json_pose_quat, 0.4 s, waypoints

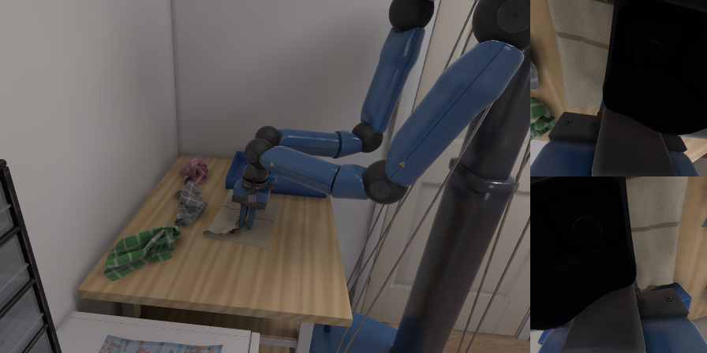R 470 -126 15, 11 -2 -99, 97 -21 11, 13. L 494 -13 17, 11 -2 -99, -97 21 -11, 13. Base. Camera 480 828 583, -3 -90 -44, -100 0 6
{"right": {"position": [0.470, -0.126, 0.015], "rotation": [0.042, 0.777, 0.627, 0.037], "gripper": 0.013}, "left": {"position": [0.494, -0.013, 0.017], "rotation": [0.036, -0.627, 0.777, -0.041], "gripper": 0.013}, "base": [0.000, 0.000, 0.000]}

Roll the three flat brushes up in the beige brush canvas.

{"right": {"position": [0.470, -0.126, 0.014]}, "left": {"position": [0.494, -0.012, 0.015]}}
